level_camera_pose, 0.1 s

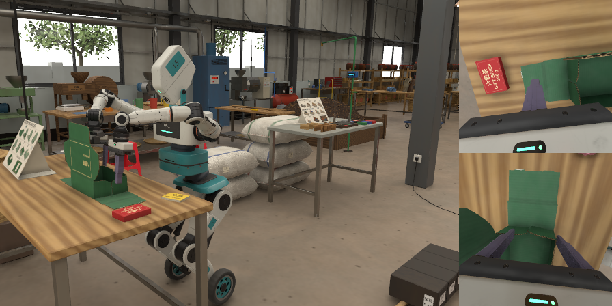R -684 473 1861, -8 99 -8, 77 11 63, 112. L -466 453 1554, -9 99 -8, -69 0 73, 0. Base. Camera 556, 0 21 98, 100 0 0
R329618715492599492577511563112 L384613638491599492431500573000 B500500500

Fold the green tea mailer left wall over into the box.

R329621716496600496577506563109 L388619629491599491431500573000
